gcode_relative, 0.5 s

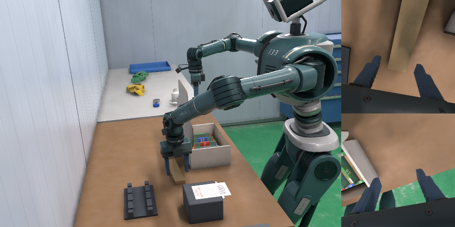R 401 -296 198, 0 1 -100, 0 -100 -1, 64. L 493 174 51, -1 0 -100, -97 -25 1, 61. Base. Camera 431 1281 687, 6 -94 -34, -100 -4 -6

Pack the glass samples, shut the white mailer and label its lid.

T2 G91 G1 X1.9 Y-14.9 Z-29.7 A0.5 B-0.3 C-0.1 S61.2
